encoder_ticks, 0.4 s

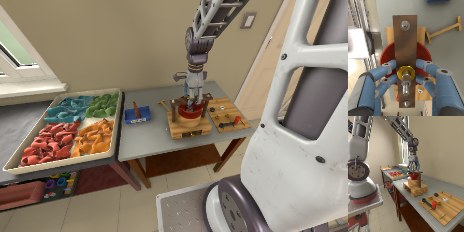R joints 0 13 121 -1 46 0, 730 -3 215, 0 -1 -100, 100 1 0, 36, tips 19 -25 146, 18 26 146, -18 26 146, -18 -25 146. Torso joints 372. Camera 303 174 583, 67 -14 -73, -21 -98 0
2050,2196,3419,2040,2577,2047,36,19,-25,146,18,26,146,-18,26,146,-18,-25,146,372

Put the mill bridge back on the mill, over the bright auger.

2052,2189,3413,2046,2591,2040,21,18,-2,137,18,-7,132,-18,-6,133,-18,7,132,372
